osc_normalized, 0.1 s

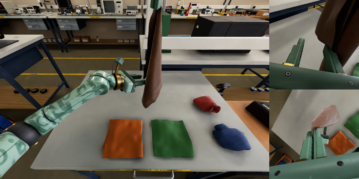R 566 -59 1250, 34 -1 -94, -61 -76 -21, 2. L 595 -36 963, 51 -80 -31, -85 -53 -1, 40. Base. Head 0 43. Camera 197 0 1268, 73 0 -68, 0 -100 0

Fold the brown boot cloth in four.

[0.000, 0.000, 0.000, 0.000, 0.000, 0.000, 1.00, 0.000, 0.000, 0.000, 0.000, 0.000, 0.000, 0.28, 0.000, 0.000, 0.000, 0.000, 0.000]
